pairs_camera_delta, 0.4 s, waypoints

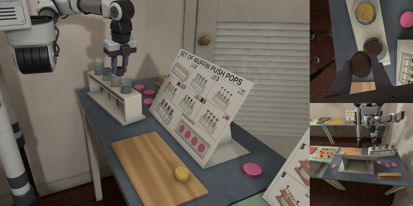R -135 -126 986, -12 80 59, 82 -25 51, 31. Base. Camera 550, 0 -89 -45

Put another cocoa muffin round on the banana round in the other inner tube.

position x=-28 y=-35 z=+75 rotation rx=+0.6 ry=+0.0 rz=+0.0 grip=-2 | base forward=+0 left=+0 turn_left=+0.0
